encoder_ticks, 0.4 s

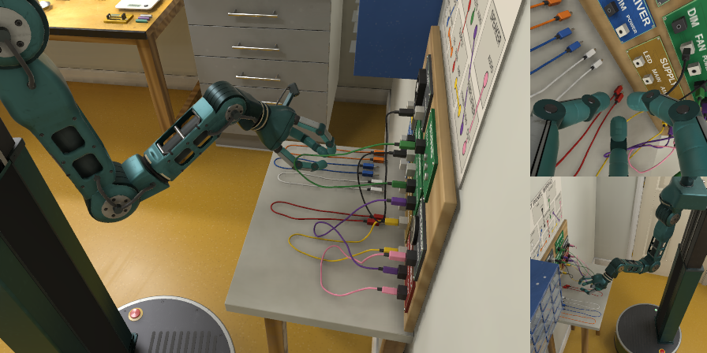R joints -31 1 118 4 -72 86, 512 169 120, 83 -19 -53, 7 -90 43, 22, tips 0 -19 152, 16 9 152, -16 9 153. Torso joints 703. Camera 447 -539 746, -6 72 -69, 100 3 -6
1694,2057,3389,2095,1234,3026,22,0,-19,152,16,9,152,-16,9,153,703

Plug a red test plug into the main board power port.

1780,2063,3220,2181,1386,2912,22,0,-19,152,16,9,153,-17,9,153,703
